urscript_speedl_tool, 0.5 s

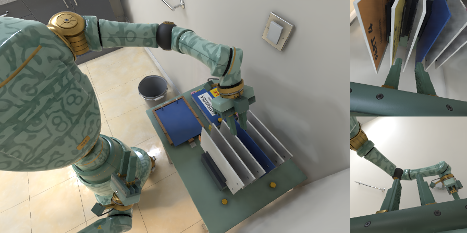R -178 508 180, 24 -63 74, 68 -44 -59, 30. L 150 502 260, 25 86 -45, 88 -1 47, 26. Base. Camera 750, -7 85 53, 100 8 0

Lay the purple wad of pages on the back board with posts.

speedl(in_tool([0.004, -0.007, -0.004, 0.01, 0.02, 0.02]), a=5) # right
rq_move(186) # right
speedl(in_tool([0.000, 0.001, 0.000, 0.00, 0.00, 0.00]), a=5) # left
rq_move(194) # left
set_base([0.000, 0.000, 0.000])
